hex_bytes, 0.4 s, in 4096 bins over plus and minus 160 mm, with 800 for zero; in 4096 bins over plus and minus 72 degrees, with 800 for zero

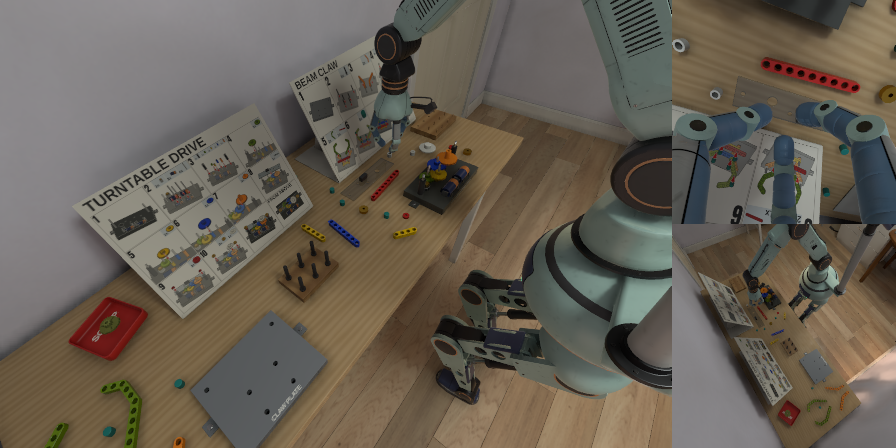R 113 511 713, 0 100 0, -79 0 -61, 24, tips 0 -19 146, 17 10 147, -18 10 147. Base. Camera 1355, -5 76 65, 100 6 0

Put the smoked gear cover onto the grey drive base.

66CA0CA428067FC70BD4A800800800800800800800800800800800800
